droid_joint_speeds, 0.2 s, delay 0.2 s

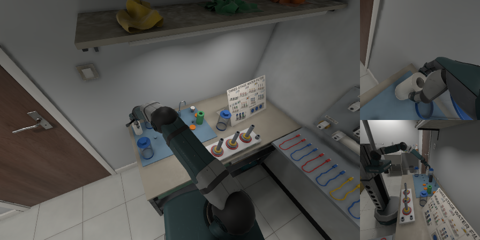R joints -28 69 61 13 0, 704 361 106, -1 0 -100, 88 47 -1, 46, tips 15 15 124, 24 77 125, 7 76 125. Torso joints 704. Base. Head -10 49. Camera 17 160 893, 65 -11 -75, -17 -98 0

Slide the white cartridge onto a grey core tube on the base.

[0.09, -0.57, 0.55, -0.01, 0.01, 0.67, 0.000, 0.000, 0.000, 0.000, 0.000, 0.000, 0.000, 0.000, 0.000, -0.001, 0.000, 0.000, 0.00, 0.00, 0.00]
